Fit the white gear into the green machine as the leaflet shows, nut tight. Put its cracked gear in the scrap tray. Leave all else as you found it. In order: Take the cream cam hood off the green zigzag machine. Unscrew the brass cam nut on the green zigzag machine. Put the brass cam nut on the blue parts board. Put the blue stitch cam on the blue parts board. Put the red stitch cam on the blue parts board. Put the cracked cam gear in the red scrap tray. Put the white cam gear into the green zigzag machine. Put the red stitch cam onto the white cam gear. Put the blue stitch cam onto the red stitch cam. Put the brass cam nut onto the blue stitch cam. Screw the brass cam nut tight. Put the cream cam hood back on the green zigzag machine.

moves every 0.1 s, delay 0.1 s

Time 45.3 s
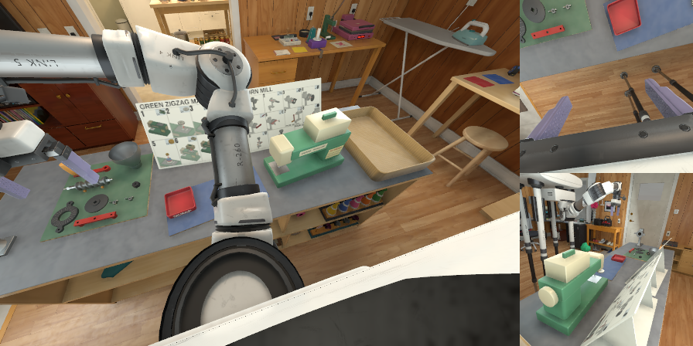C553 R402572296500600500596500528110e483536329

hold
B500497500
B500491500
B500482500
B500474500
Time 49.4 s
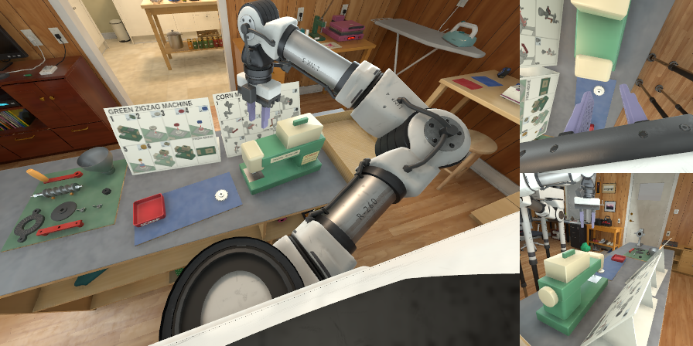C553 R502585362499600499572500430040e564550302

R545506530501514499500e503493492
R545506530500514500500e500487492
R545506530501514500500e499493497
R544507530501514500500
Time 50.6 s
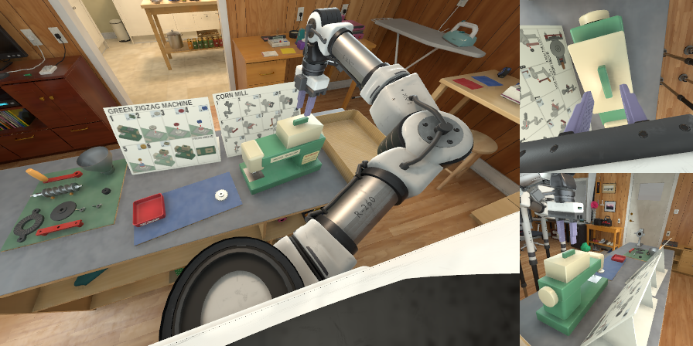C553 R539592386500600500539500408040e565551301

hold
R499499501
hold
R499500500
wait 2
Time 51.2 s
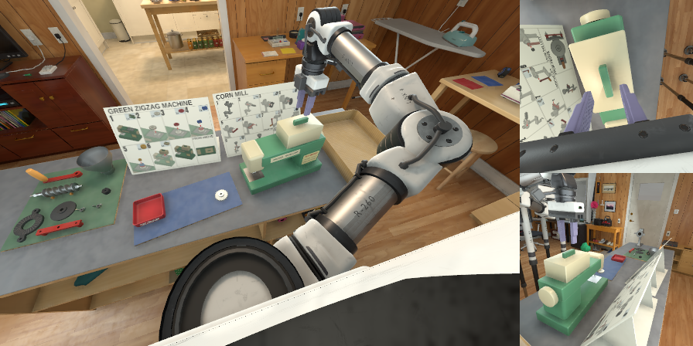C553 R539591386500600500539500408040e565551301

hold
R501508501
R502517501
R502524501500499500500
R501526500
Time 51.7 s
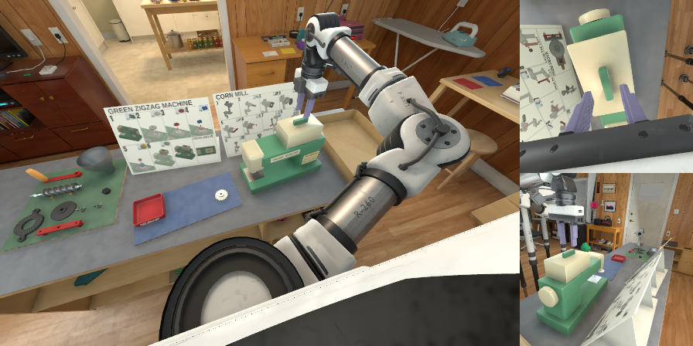C553 R539595386500600500539500408040e565552301

R500521500
R499513500
R499507500
hold
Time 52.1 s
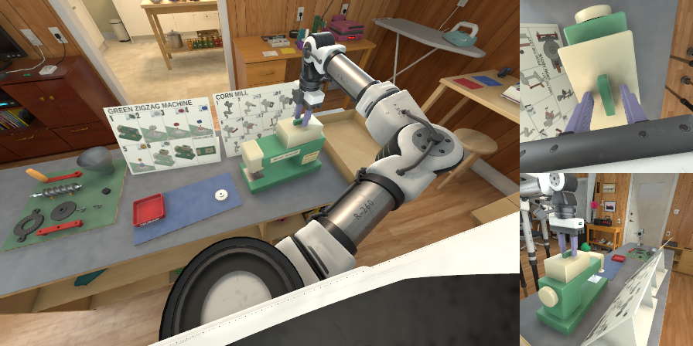C553 R539604386500600500540500408040e567557301

hold
hold
R500500500500500500460
hold
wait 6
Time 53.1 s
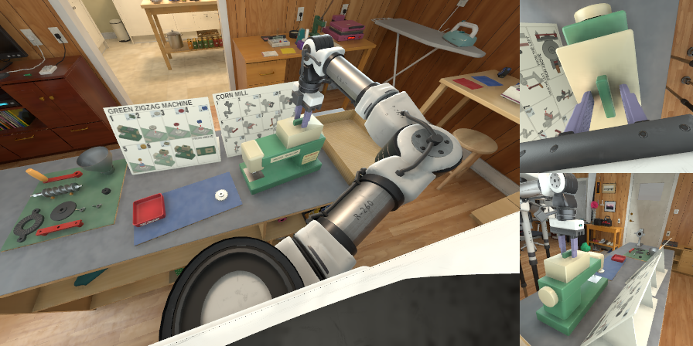C553 R539604386500600500540500408034e567557301

hold
hold
R500495500
R500488500
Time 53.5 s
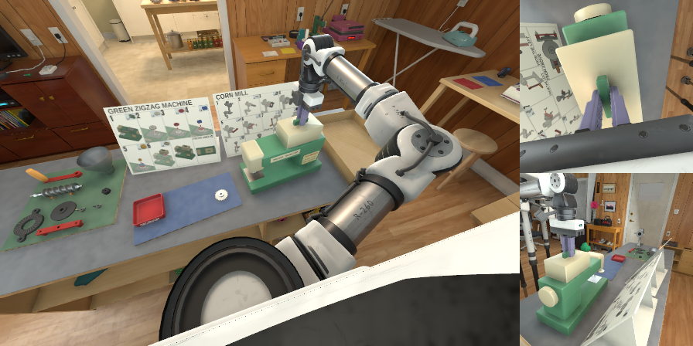C553 R539604386500600500540500408013e567557301

R500480500
R500475499
R500472500
R500473500
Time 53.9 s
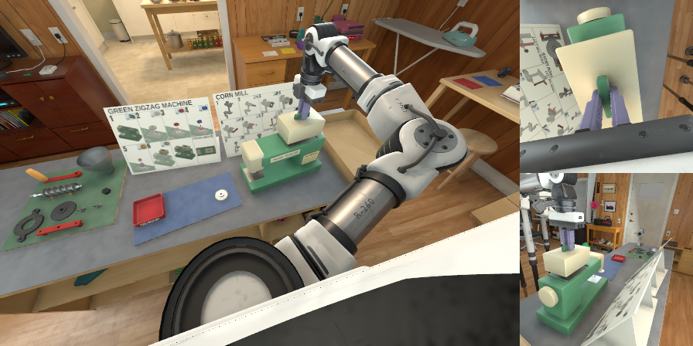C553 R539597386500600500540500408013e566553301

R501474496
R504476489
R508485477
R512497464
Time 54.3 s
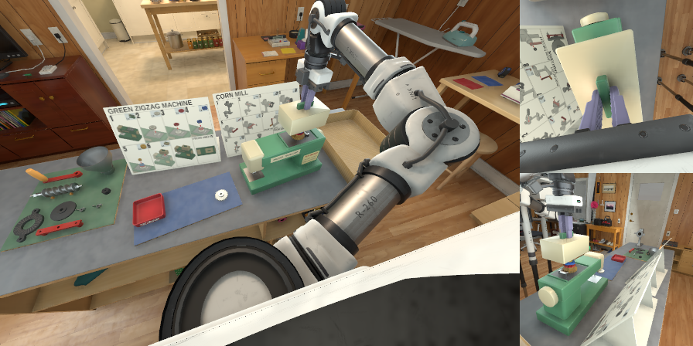C553 R540586384500600500540500408013e565548299

R515510458
R515522458
R513532463
R511539468
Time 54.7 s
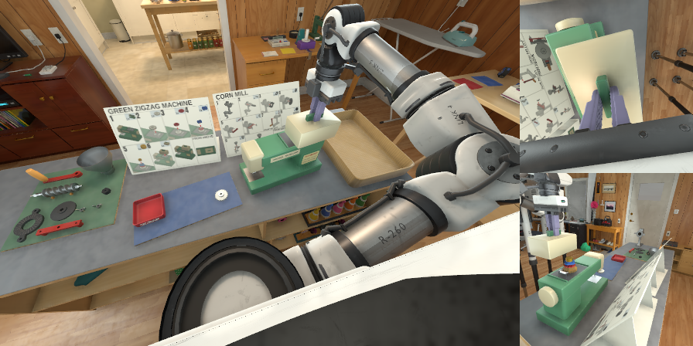C553 R545589368500600501540501408013e574550284

R509543474
R508546479
R506548485500501500500
R504550489
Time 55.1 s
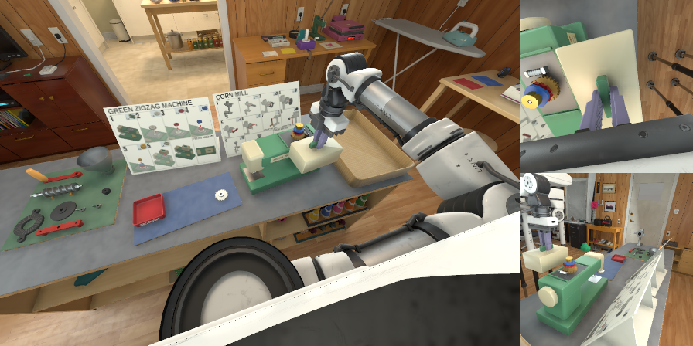C553 R550608356500600500540500408013e581559271

R502551493
R501551497
R501550499
R500550499
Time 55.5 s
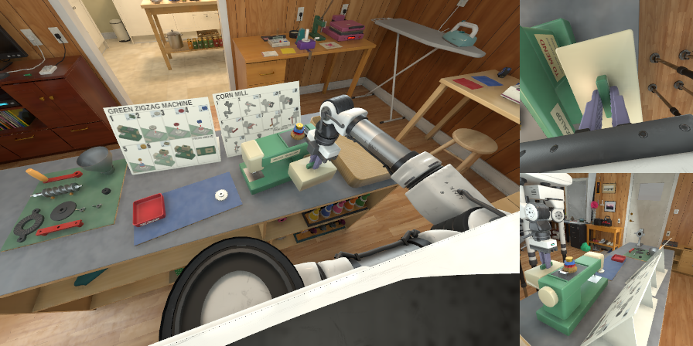C553 R551630352499600500539500408013e584570268

R500544500
R500535500
R500524500
R500515500
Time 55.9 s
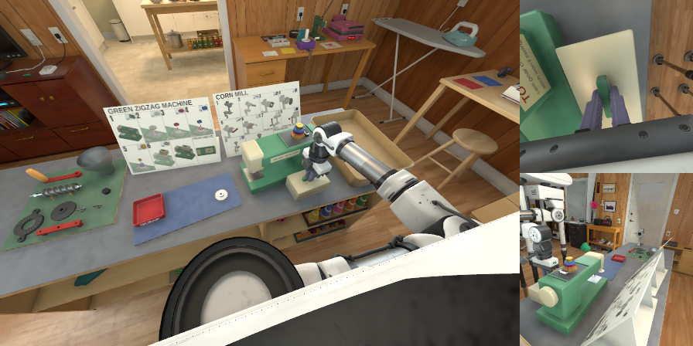C553 R551649352499600500539500408013e584580268

R500507500
R500502500
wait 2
R500501500500500500523
hold
R500500500
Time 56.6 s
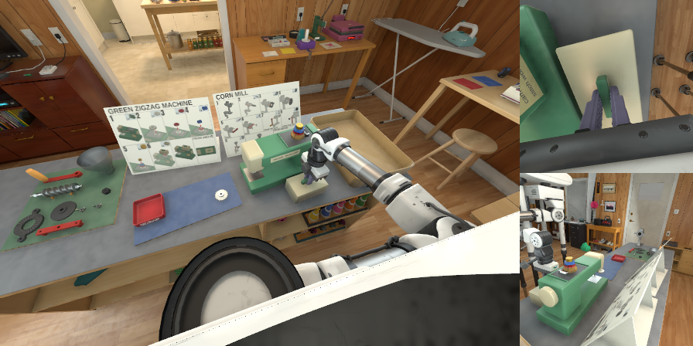C553 R551653352500600500539500408013e584581269

hold
hold
R500499500
R500492500
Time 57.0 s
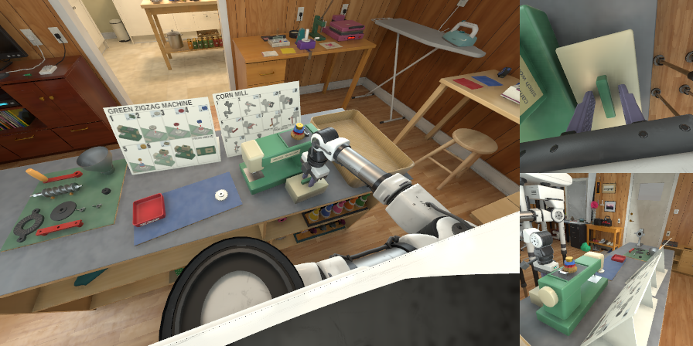C553 R551653352500600500539500408036e584581269

R500484500500501500500
R500478500500505500500
R500476500500510500500
R500475500500514500500
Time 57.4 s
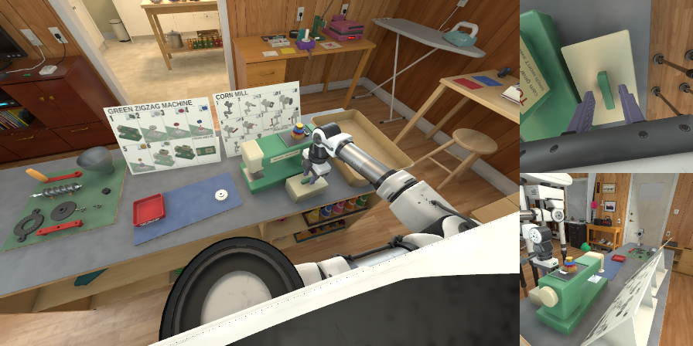C553 R551647352500600500536500407036e584578268

R500475499500517500500
R500475500500518500500
R500476500499519500500
R499477502499519500500
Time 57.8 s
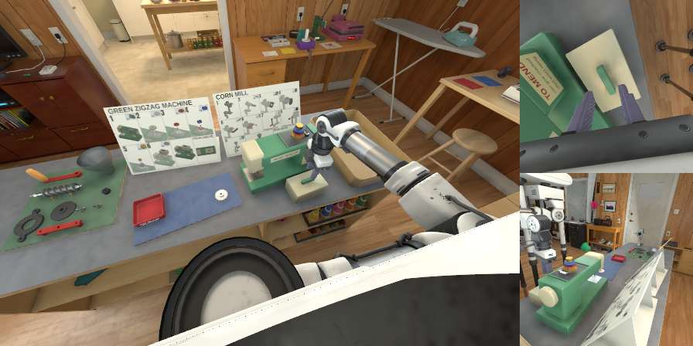C553 R551636352500600501513501401036e584572268

R498477504500518500500
R498477506500518500500
R497478509500519500500e497492509
R496479512500519500500e496492512
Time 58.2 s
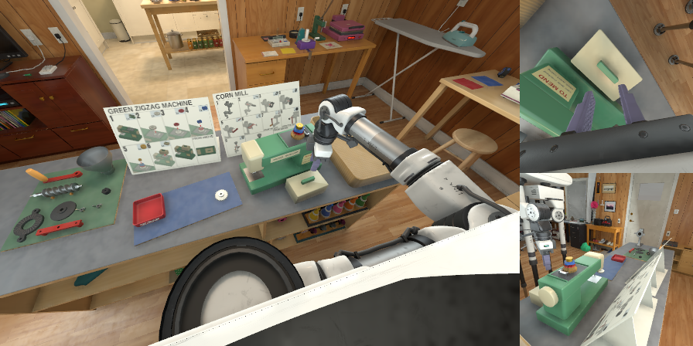C553 R550626354500600500484500401036e583566269

R495481513500518500500
R495482514500518500500
R495482515500518500500
R494483517500518500500
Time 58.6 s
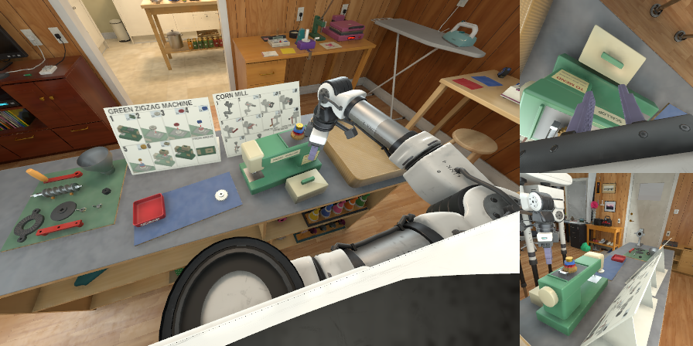C553 R548618359500600500457500410036e581563275

R494485518500519500500
R494486518500519500500
R494486518500518500500
R493487519500518500500
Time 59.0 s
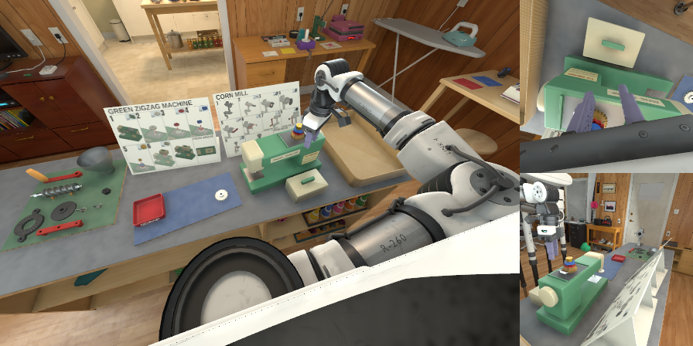C553 R546611367500600500433500425036e577558282

R493488519500518500500
R493489520501518500500
R493489521501518500500
R493491521500519500500
